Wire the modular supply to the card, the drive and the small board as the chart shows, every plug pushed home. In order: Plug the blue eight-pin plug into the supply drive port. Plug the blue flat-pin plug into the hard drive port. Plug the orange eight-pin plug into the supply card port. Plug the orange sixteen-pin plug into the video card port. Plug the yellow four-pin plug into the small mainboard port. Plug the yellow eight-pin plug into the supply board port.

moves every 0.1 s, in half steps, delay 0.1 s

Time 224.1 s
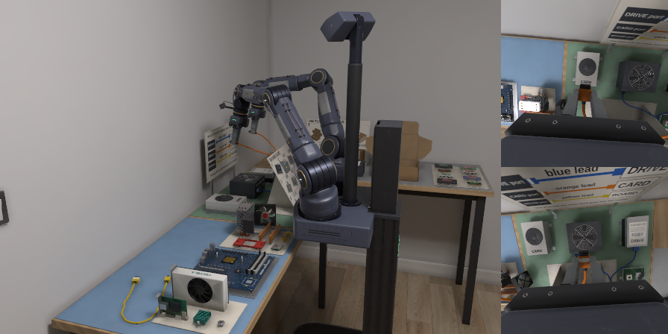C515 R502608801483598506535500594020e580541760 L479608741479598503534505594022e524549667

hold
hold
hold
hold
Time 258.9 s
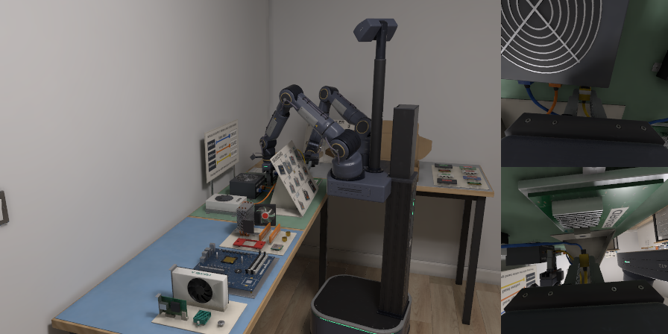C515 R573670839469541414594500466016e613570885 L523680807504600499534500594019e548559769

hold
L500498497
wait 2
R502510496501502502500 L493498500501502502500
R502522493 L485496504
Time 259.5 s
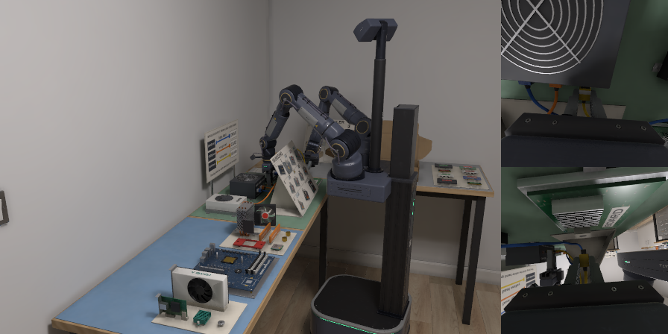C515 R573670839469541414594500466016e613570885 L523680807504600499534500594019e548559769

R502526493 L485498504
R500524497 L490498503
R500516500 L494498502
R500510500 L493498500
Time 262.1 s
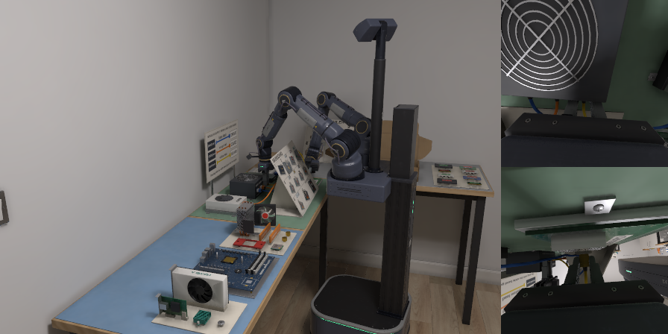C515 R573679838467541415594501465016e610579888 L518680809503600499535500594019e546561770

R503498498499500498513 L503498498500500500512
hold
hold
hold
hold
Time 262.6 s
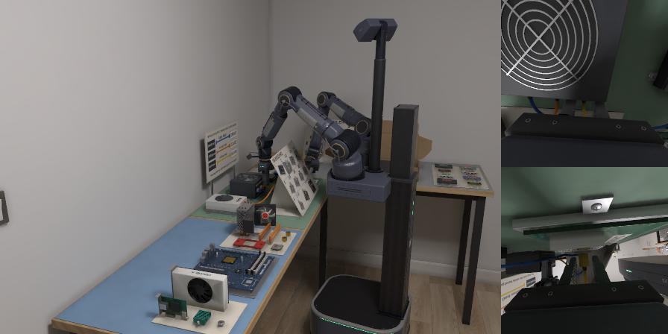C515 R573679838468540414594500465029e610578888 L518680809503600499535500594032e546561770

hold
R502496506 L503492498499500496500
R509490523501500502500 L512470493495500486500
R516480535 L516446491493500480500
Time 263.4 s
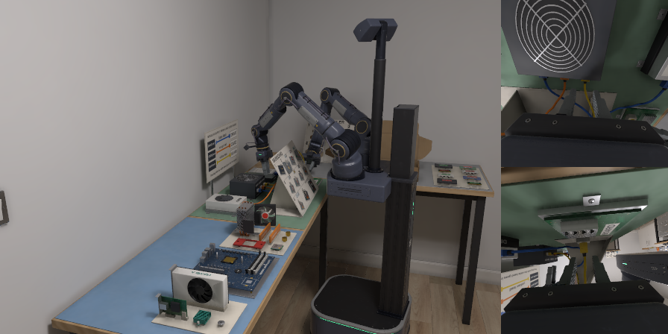C515 R576670847467541415593500464029e615573888 L519662808515599494535500594031e548556764

R515406531 L466432511505500514500
R516422538500500500528 L460444513505500514540
R515454536 L464466512504500509534
R511480524 L473486510503500508500
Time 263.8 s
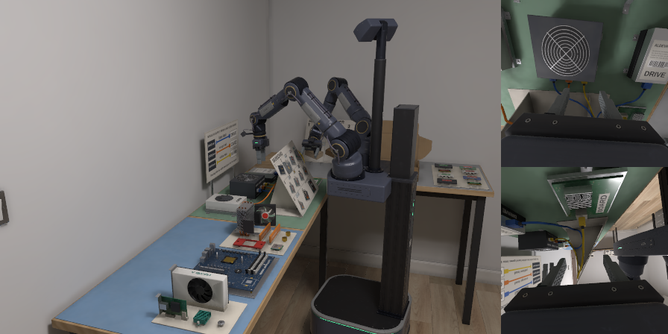C515 R579652854468541415594501465075e624558882 L511648811505600498535500594063e552550761

R506494511 L486496505
hold
hold
hold
hold
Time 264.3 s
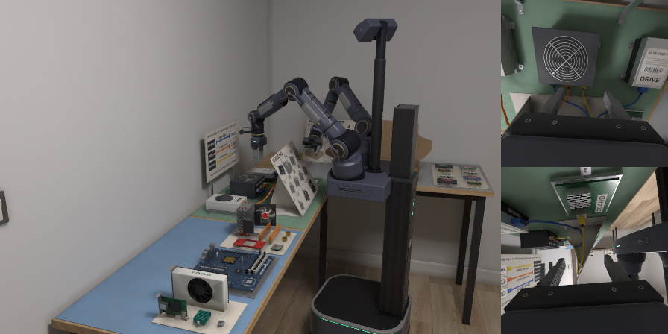C515 R580651857468541415594500465075e626557882 L509648812503600499535500594075e552550761

hold
R499498498
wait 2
R502500499
hold
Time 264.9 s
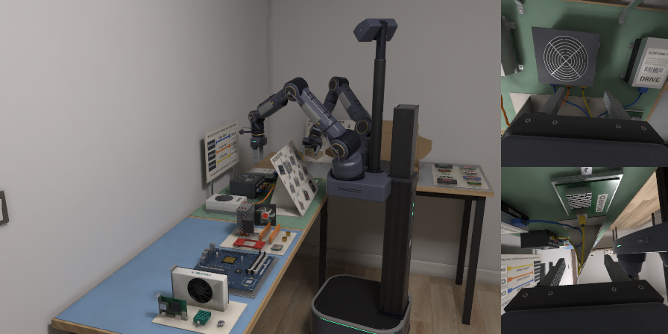C515 R580651857468541415594500465075e626557882 L509648812503600499535500594075e552550761

hold
hold
hold
hold
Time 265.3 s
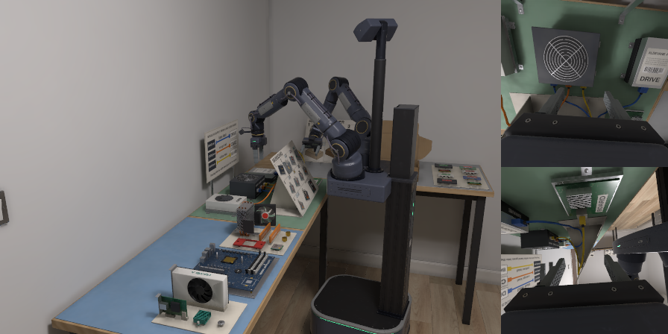C515 R580651857468541415594500465075e626557883 L509648812503600499535500594075e552550761

hold
hold
hold
hold
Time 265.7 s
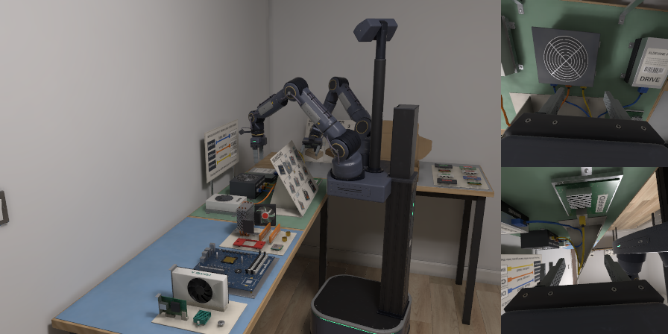C515 R580651857468541415594500465075e626557883 L509648812503600499535500594075e552550761

done
